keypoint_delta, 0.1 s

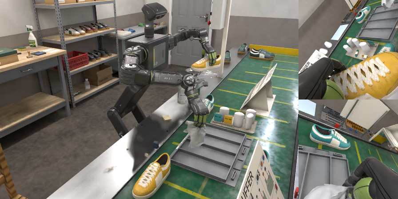R 254 644 1061, 1 100 2, 48 1 -88, 0, tips 5 41 124, 18 48 125, 2 55 129, -13 47 122, -28 49 109. L 417 528 1733, 1 100 0, -47 0 88, 74, tips 15 0 124, 21 -89 126, 4 -88 125, -12 -89 122, -27 -89 109. Base. Camera 837, -1 43 90, 100 1 0

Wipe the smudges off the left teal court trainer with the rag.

R500500500t512523492i501488495m502487494r500500500l500500500 L500499500506500487492500513t501453493i500526498m500513499r500506500l500501500 B500500500
